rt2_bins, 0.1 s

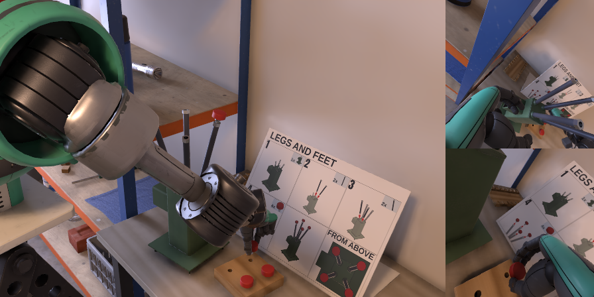R 524 -131 77, 0 0 -100, 92 40 0, 26, tips 15 25 124, 24 65 125, 6 67 125, -10 42 57, -22 41 52. L 393 160 300, 13 -94 -33, -79 -30 54, 44, tips 14 -17 124, 24 -76 125, 6 -76 125, -10 -40 66, -22 -39 59. Base. Camera -284 -741 897, 66 58 -48, 66 -75 1

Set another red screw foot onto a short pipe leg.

0 128 128 128 128 128 128 229 128 129 127 128 127 128 128 127 127 127 129 127 128 128 128 128 128 128 128 128 128 138 128 128 128 128 128 128 128 128 128 128 128 128 128 128 128 128 128 128
